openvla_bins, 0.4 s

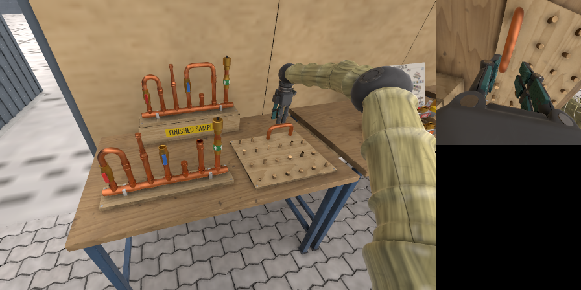R 319 -142 1050, -1 80 60, 27 58 -77, 39. Base. Head -14 37. Camera 651, 0 -80 -60

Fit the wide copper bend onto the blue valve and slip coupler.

149 131 146 128 128 128 89 128 128 128 128 128
